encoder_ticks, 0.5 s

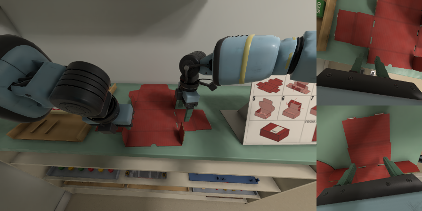R joints 147 15 -121 80 -60 74 -47, 577 -92 45, -2 0 -100, -99 -17 1, 80. L joints 148 39 -102 130 86 -81 92, 452 138 86, 38 1 -93, 2 -100 0, 34. Torso joints 330. Base. Camera 223 4 379, 76 4 -65, 5 -100 0
3726,2222,671,2953,1368,2886,1515,80,3736,2492,882,3523,3027,1128,3090,34,330,0,0,2048

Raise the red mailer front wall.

3693,2213,648,2953,1352,2843,1582,80,3740,2461,865,3591,2898,1118,3209,34,330,0,0,2048
